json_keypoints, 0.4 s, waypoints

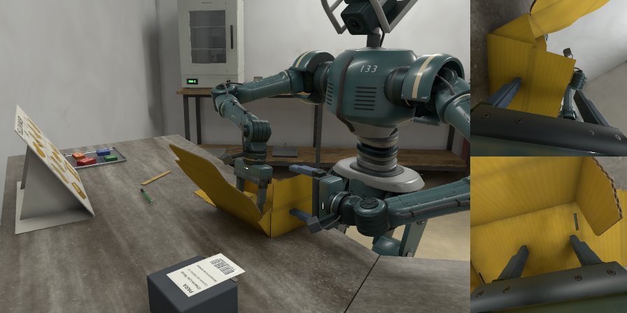R 444 -55 16, 14 1 -99, 4 -100 0, 79. L 436 120 112, 4 -100 -5, 0 -5 100, 100. Base. Camera 1037 750 466, -54 -79 -30, -82 57 -1
{"right": {"points": [427.2, -56.0, 134.6, 442.3, -5.6, 15.9, 446.6, -104.9, 15.9]}, "left": {"points": [430.8, 240.1, 117.9, 435.4, 117.4, 172.1, 435.8, 123.3, 51.9]}, "base": [0.0, 0.0, 0.000]}

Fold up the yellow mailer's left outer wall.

{"right": {"points": [426.8, -56.3, 154.2, 441.5, -6.0, 35.4, 445.8, -105.5, 35.5]}, "left": {"points": [431.5, 273.6, 112.8, 436.3, 145.1, 151.5, 436.0, 165.8, 32.9]}, "base": [-0.1, 0.0, 0.000]}
